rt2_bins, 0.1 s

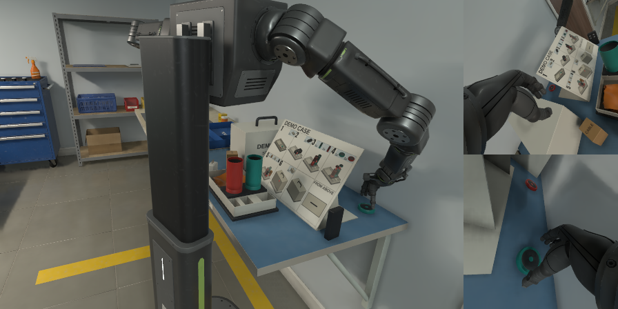R 530 -257 847, 0 0 -100, 71 70 0, 80, tips 13 -7 104, 17 85 105, 3 86 105, -11 86 102, -24 85 87. L 382 328 1122, 11 -17 -98, -53 82 -20, 27, tips 13 -19 104, 20 -59 106, 5 -59 105, -8 -34 55, -18 -33 50. Base. Camera -456 -608 1357, 62 70 -36, 75 -66 3

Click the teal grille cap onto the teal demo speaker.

0 128 128 124 128 128 128 4 128 128 128 128 128 128 128 128 128 128 128 128 128 128 128 128 128 128 128 128 128 168 128 128 128 128 128 128 128 128 128 128 128 128 128 128 128 128 128 128
